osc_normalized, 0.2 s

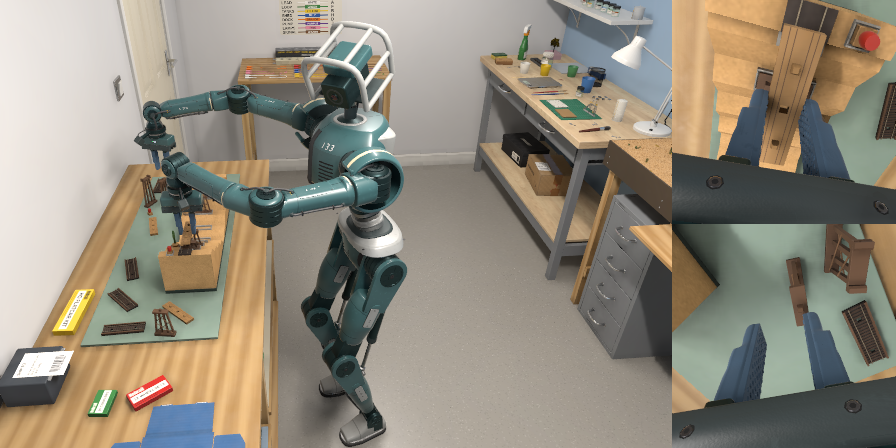R 575 -467 165, 0 2 -100, 83 -56 -1, 30. L 548 28 188, 0 -1 -100, 97 -25 0, 25. Base. Camera 598 1407 1047, -29 -79 -54, -94 35 0

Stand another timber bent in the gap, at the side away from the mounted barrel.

[0.042, -0.056, -0.089, -0.021, 0.016, -0.031, 0.45, 0.004, -0.062, -0.055, 0.008, -0.001, -0.013, 0.65, 0.000, 0.000, 0.000]
